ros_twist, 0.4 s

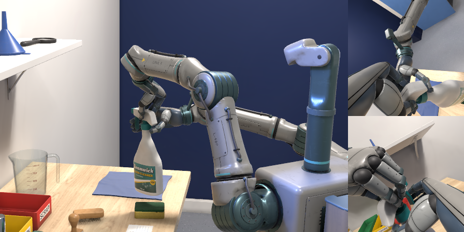R 641 174 1189, -32 89 -33, 92 37 12, 65, tips 15 7 122, 21 89 122, 4 87 123, -12 86 120, -28 96 101. L 630 163 1228, 38 12 -92, -30 95 0, 18, tips 15 -23 121, 22 -56 121, 4 -56 122, -13 -56 120, -27 -54 107. Camera -936 949 1656, 85 -48 -24, -48 -87 2

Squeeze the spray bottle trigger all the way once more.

right_twist: {linear: {x: 0.000, y: 0.000, z: 0.000}, angular: {x: 0.00, y: 0.00, z: 0.00}}
right_gripper: {position: 0.059}
right_thumb: {thumb_x: 0.000, thumb_y: 0.006, thumb_z: 0.000}
right_index: {index_x: 0.000, index_y: 0.000, index_z: 0.000}
right_middle: {middle_x: -0.002, middle_y: 0.002, middle_z: 0.000}
right_ring: {ring_x: 0.000, ring_y: -0.012, ring_z: 0.000}
right_little: {little_x: 0.000, little_y: 0.000, little_z: 0.000}
left_twist: {linear: {x: 0.000, y: 0.000, z: 0.000}, angular: {x: 0.00, y: 0.00, z: 0.00}}
left_gripper: {position: 0.003}
left_thumb: {thumb_x: 0.002, thumb_y: 0.001, thumb_z: 0.000}
left_index: {index_x: 0.000, index_y: 0.000, index_z: 0.000}
left_middle: {middle_x: 0.000, middle_y: 0.002, middle_z: -0.001}
left_ring: {ring_x: 0.001, ring_y: 0.003, ring_z: -0.002}
left_little: {little_x: 0.000, little_y: 0.000, little_z: 0.000}
